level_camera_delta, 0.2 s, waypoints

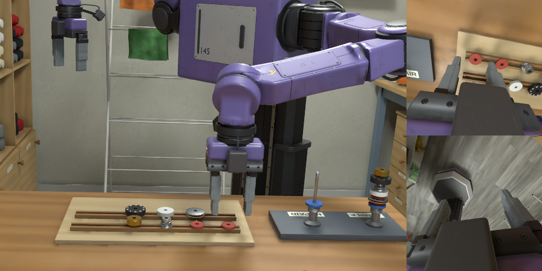R -350 202 1489, 0 100 0, -74 0 68, 94. L 68 365 920, 1 100 1, -100 1 -8, 48. Base. Camera 420, 1 25 97, 100 -5 0

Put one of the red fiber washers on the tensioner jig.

R501500501 L498510499499500501500 B500500500
